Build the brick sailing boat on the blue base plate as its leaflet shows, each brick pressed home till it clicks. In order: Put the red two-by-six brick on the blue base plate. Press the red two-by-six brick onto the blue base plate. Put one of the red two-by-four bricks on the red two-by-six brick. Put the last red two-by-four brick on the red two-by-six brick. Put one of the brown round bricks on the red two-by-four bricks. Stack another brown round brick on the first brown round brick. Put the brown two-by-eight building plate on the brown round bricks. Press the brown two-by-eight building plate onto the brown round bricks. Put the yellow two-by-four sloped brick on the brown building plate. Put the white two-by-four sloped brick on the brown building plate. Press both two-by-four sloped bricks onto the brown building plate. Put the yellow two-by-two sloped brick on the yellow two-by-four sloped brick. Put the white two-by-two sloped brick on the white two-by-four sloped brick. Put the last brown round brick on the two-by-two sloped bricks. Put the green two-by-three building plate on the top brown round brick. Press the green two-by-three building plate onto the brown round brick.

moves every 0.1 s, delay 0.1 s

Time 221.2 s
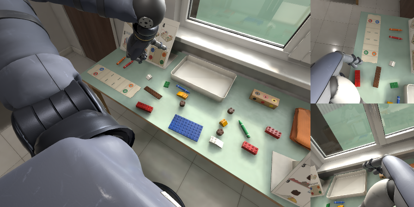C555 R591556297447553566576496564096t515488623i521606624m504606625r487607622l472604602e606599205 L499592361555577533583444492096t515512623i523394624m506394625r490460566l478461560e418527339 E549554

L545544466472498469500e492551508
L546537465471494467500e492554504
L546529465470491466500e492557501
L545520469469488466500e491557495
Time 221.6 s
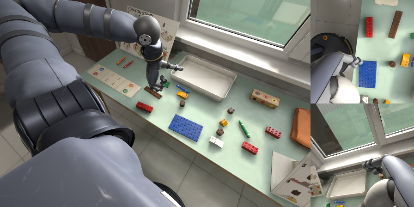C555 R591556297447553566576497564096t515488623i521606624m504606625r487607622l472604602e606600205 L517606348582556513553418521096t515512623i523394624m506394625r490460566l478461560e414549341 E549554

L541513475469485466500e492558489
L536507483470481467500e491557483
R500499500 L530503491471477469500e491555478
L521503500472474471500e492552473
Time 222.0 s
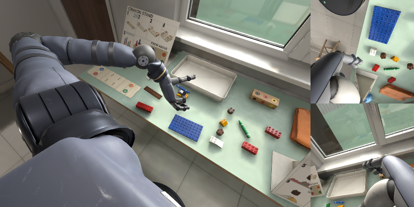C555 R591556297447553566576497564096t515488623i521606624m504606625r487607622l472604602e606600205 L535610339596514523494427568096t515512623i523394624m506394625r490460566l478461560e411572335 E549554

L512505508473472473500e492548469
L504508515474471476500e492544465
L496512519475470479500e494540463
L488517520477469481500
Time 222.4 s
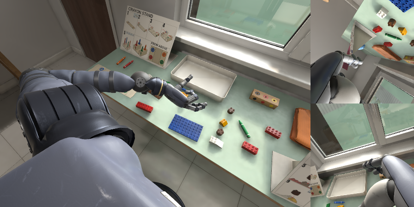C555 R591556297447553566576497565096t515488623i521606624m504606625r487607622l472604602e606599205 L538611345583498555448462577096t515512623i523394624m506394625r490460566l478461560e408591321 E549554

L482521519480469484500
L477524517482471488500
L474526514483473490500
L473528510485475492500
